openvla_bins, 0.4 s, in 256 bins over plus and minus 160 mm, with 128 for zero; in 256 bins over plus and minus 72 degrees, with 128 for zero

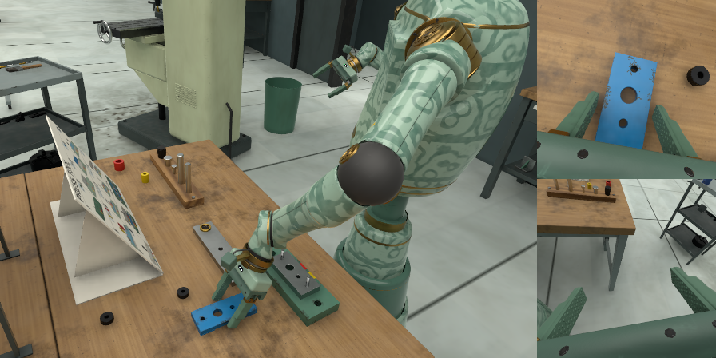R 214 -367 1517, -84 53 10, -42 -77 48, 110. L -92 279 839, -49 84 22, -50 -48 72, 71. Base. Camera 699, 8 -85 -52

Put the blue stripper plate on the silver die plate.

128 128 128 128 128 128 255 128 128 128 128 128 128 109 128 128 128
